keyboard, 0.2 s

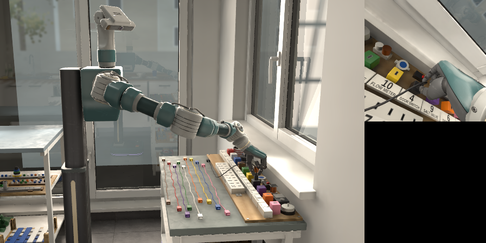R 329 547 1567, 5 100 0, 99 -5 11, 3, tips 15 33 124, 16 59 125, 6 44 74, -10 40 66, -21 39 60. Base. Camera 1434, 0 20 98, 100 -1 0

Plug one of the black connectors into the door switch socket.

> r1 z12 thumb 0 -4 0 index 0 3 0
